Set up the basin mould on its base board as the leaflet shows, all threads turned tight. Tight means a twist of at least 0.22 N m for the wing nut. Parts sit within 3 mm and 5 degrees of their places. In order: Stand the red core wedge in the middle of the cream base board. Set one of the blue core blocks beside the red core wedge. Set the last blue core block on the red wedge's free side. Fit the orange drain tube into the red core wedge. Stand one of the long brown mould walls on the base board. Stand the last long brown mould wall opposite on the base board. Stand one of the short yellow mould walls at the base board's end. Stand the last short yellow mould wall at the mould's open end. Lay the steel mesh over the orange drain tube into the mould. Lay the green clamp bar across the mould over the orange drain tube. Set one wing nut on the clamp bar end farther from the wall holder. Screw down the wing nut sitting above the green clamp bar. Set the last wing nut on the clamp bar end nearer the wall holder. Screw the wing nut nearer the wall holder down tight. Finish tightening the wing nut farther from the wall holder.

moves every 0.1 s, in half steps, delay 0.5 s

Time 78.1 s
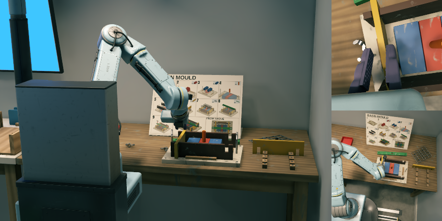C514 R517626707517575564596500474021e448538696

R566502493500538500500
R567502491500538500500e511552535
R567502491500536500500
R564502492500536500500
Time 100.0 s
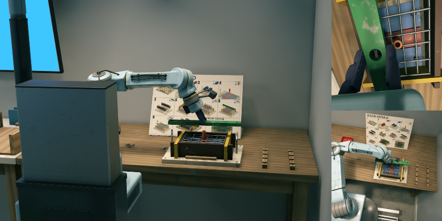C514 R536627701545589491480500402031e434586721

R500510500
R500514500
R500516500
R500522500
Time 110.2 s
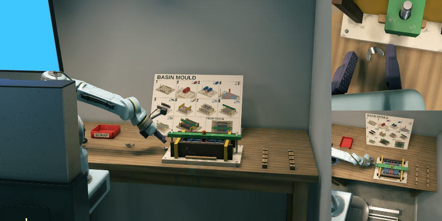C514 R497647714571571503516489402048e384588724

hold
hold
R499504502
R499504502499498502500
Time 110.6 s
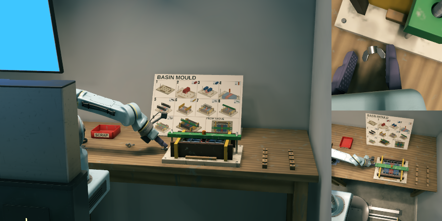C514 R498653715572570505526480406048e383598726

hold
hold
hold
R500502500498500499460
R500502500498500499460
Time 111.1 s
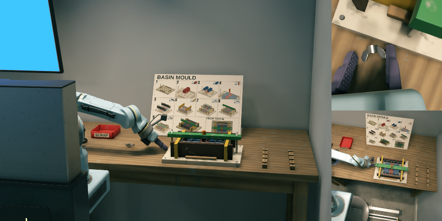C514 R498654716572569506527481405047e383598726

R500502500497500501460
R500502500497500501490
R501502498500500500490
R501502498500500500490
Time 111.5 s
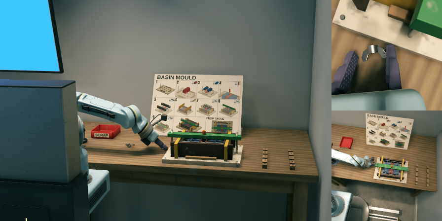C514 R498654716571570507527481406047e383598726

hold
hold
hold
hold
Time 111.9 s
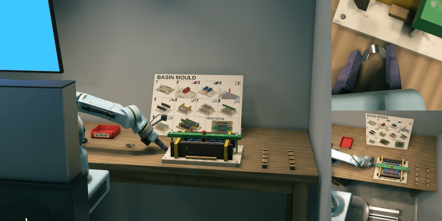C514 R498654716571570506527481406040e383598726

R500466500
R500430500500500500500
R501414498501500503500
R503418499500498506500e509400478
R505428498497496518500
R506444496495494528500
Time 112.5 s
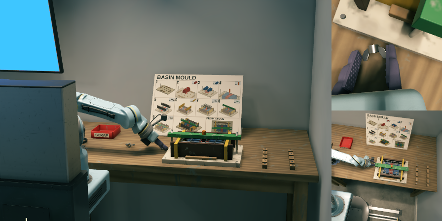C514 R498653716571570506527480406040e383596725

R509462495493492534500
R509478495492492536500
R509488493490492535500
R508494492490492535500
